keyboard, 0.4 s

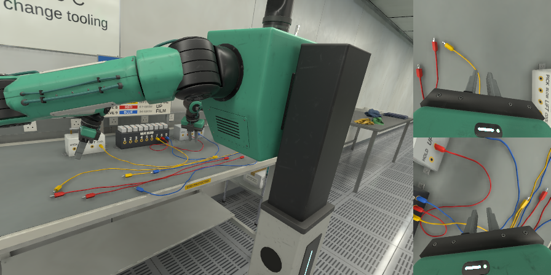R -30 374 1169, 9 94 33, 96 0 -27, 22. L -454 376 825, -31 94 -16, -47 0 88, 22. Base. Camera 457, 3 29 96, 99 -11 0

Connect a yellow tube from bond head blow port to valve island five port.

R> d67 f6 s20 e18 L> a3 f6 s69 q24
